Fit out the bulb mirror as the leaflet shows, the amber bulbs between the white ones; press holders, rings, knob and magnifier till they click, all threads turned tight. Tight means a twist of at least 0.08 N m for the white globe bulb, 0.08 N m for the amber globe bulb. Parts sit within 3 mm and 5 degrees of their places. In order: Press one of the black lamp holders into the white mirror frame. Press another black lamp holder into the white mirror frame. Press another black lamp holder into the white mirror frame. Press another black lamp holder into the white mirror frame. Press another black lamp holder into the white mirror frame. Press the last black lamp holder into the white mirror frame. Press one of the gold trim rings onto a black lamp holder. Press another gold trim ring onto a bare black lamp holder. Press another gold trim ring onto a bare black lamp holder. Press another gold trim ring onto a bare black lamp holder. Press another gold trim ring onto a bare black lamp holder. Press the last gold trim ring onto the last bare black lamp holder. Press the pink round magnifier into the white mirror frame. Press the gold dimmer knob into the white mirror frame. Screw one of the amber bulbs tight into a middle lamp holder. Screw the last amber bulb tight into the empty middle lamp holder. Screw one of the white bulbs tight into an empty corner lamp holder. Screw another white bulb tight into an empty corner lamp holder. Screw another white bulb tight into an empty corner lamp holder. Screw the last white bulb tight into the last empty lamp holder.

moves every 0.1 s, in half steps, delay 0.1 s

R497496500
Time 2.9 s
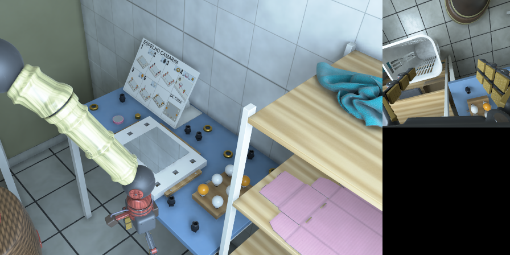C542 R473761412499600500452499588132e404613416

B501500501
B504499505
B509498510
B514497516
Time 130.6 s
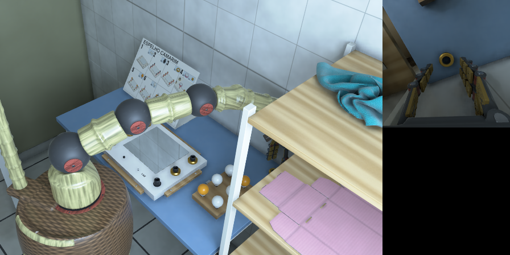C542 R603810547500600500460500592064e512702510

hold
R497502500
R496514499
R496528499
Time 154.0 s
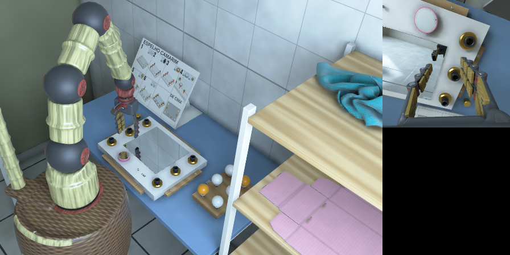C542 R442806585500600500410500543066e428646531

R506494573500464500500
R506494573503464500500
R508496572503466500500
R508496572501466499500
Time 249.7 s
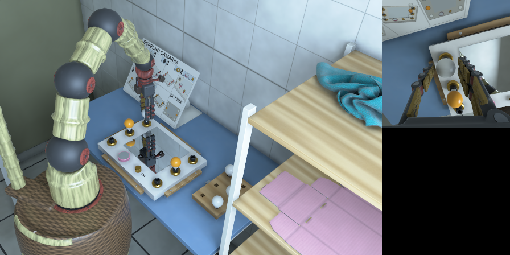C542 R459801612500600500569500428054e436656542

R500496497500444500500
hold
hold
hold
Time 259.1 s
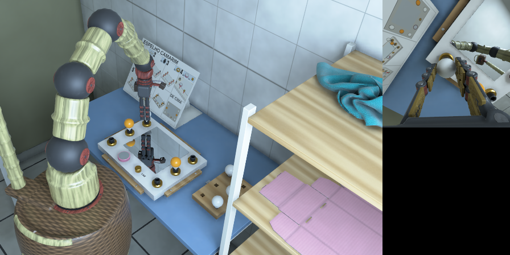C542 R459802612500600500480500402042e436656542

R501498496500620500500
R501498496501620501500
R501498496501618501500
R501498496501618501500
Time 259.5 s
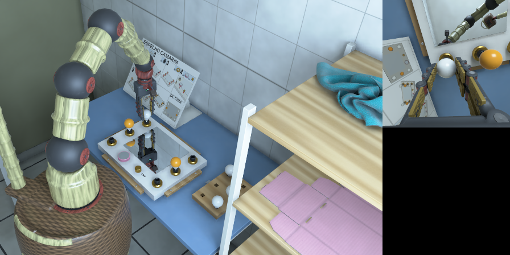C542 R459802612500600500411500455042e436656542

R501498496501620501500
R501498496500620500500
R500498497499620501500
R500498497501620501500
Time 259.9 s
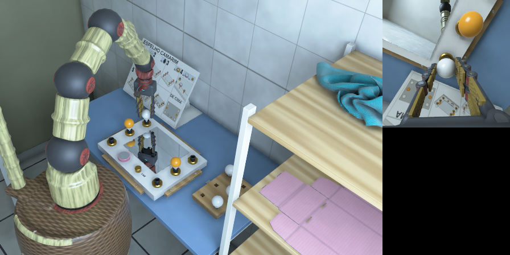C542 R459802612500600500409500541042e436657542

R500498497501620501500
R500498497500620500500
R500498497500620500500
R500498497501618501500
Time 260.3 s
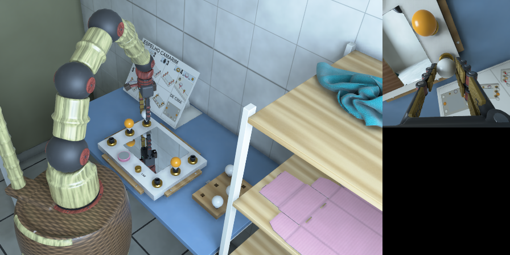C542 R459802612500600500476500597042e436657543

R501498496501618501500
R503498497501620501500
R501498499501620501500
R501498499501620501500
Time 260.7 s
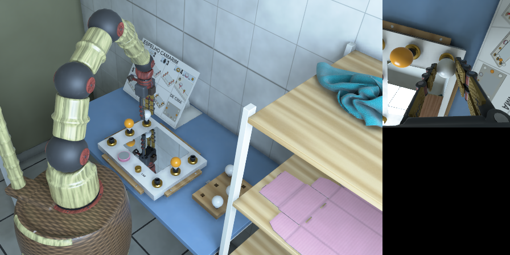C542 R459802612500600500560500580042e436657543

R501498499501620501500
R501498499500616500500
R501498499500578500500
R503498497500532500500
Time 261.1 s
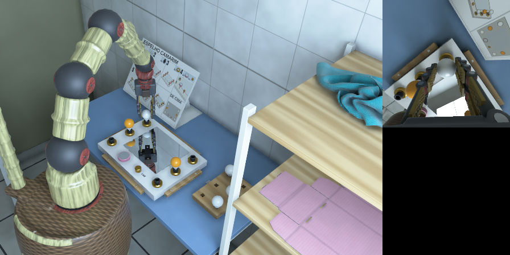C542 R459803612500600500600500496042e436657543

hold
hold
R501498496501500499512
hold
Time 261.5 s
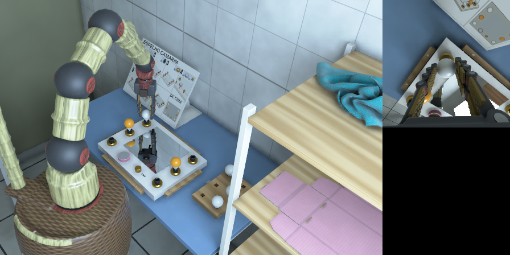C542 R459803612499600500599501489042e437657543

hold
hold
hold
hold
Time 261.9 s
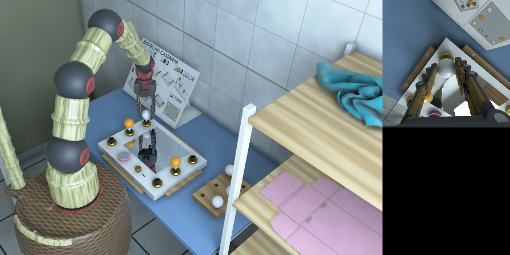C542 R459803612500600500599500489044e436657543

hold
hold
R501496499500496500500
R501496499500460500500
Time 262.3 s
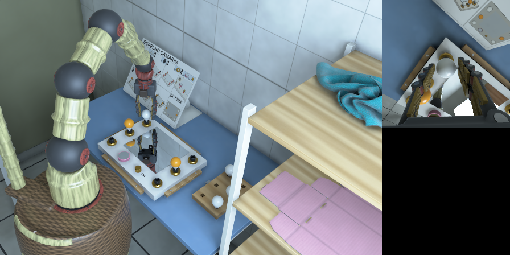C542 R459803612500600500599500489054e436657543

R501496499500414500500
R500496497500388500500
R500496497500382500500
R500496497500382500500
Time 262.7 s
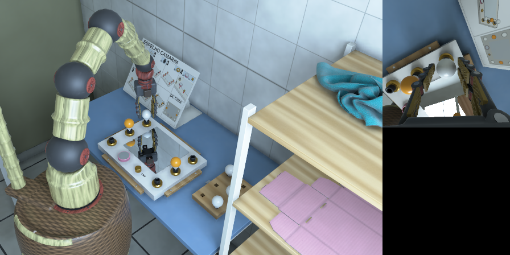C542 R459803612500600500586500551054e436657543

R501496496499382499500
R503496497500382497500
R501496499500384500500
R500496497500384500500
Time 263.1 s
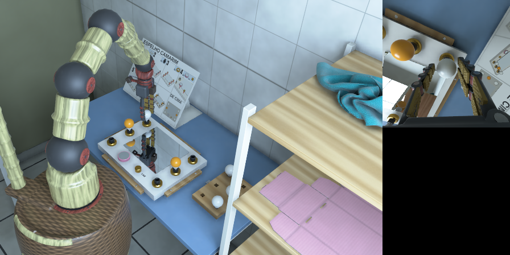C542 R459803612500600500525500597054e436657543

R501496496500382500500
R501496496500382500500
R501496499500382500500
R501496499501382499500
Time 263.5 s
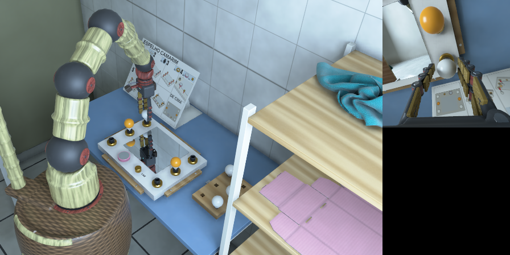C542 R459802612500600500442500581054e436657543

R500498497500382497500
R500498497499384499500
R501496499500384500500
R503496497500382500500
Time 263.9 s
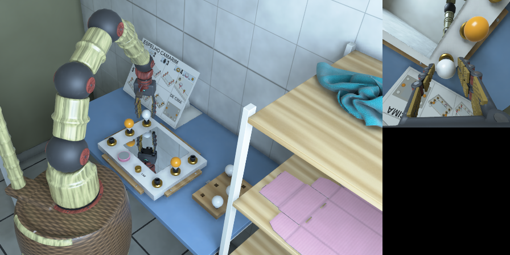C542 R459803612500600500400500507054e436657543

R501496496500382500500
R500496497501382499500
R501496499501382499500
R500498497499382499500
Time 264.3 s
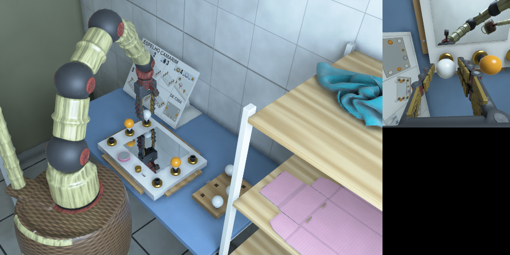C542 R459802612500600500432500427054e436657542

R501498499499386499500
R500496497500422500500
hold
R501496496
